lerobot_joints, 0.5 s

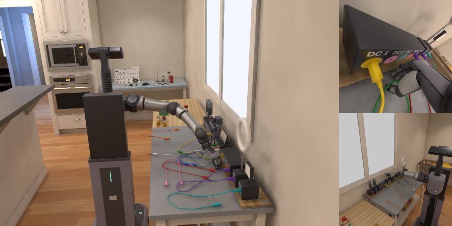R joints 127 99 -106 59 100 -34 -11, -296 -653 813, 7 -13 -99, -88 -47 0, 23, tips 13 21 104, 18 57 105, 3 55 105, -11 57 102. Torso joints 749. Base. Camera -1713 -326 1582, 96 -4 -29, -5 -100 -4
{"j1.pos": 127.4, "j2.pos": 98.7, "j3.pos": -106.3, "j4.pos": 58.8, "j5.pos": 100.1, "j6.pos": -33.9, "j7.pos": -11.3, "grip.pos": 28, "thumb_x.pos": 12.5, "thumb_y.pos": 20.6, "thumb_z.pos": 104.5, "index_x.pos": 18.1, "index_y.pos": 56.8, "index_z.pos": 105.4, "middle_x.pos": 3.1, "middle_y.pos": 55.0, "middle_z.pos": 104.5, "ring_x.pos": -10.6, "ring_y.pos": 57.0, "ring_z.pos": 102.2, "t1.pos": 748.8, "forward.pos": 0.0, "left.pos": 0.0, "turn_left.pos": 0.0}

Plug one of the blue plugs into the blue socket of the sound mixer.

{"j1.pos": 126.2, "j2.pos": 97.3, "j3.pos": -106.5, "j4.pos": 61.0, "j5.pos": 101.3, "j6.pos": -35.5, "j7.pos": -12.4, "grip.pos": 33, "thumb_x.pos": 12.6, "thumb_y.pos": 19.5, "thumb_z.pos": 104.6, "index_x.pos": 17.2, "index_y.pos": 59.1, "index_z.pos": 105.1, "middle_x.pos": 3.4, "middle_y.pos": 59.6, "middle_z.pos": 105.6, "ring_x.pos": -10.8, "ring_y.pos": 59.7, "ring_z.pos": 102.3, "t1.pos": 748.8, "forward.pos": 0.0, "left.pos": -0.1, "turn_left.pos": 0.0}
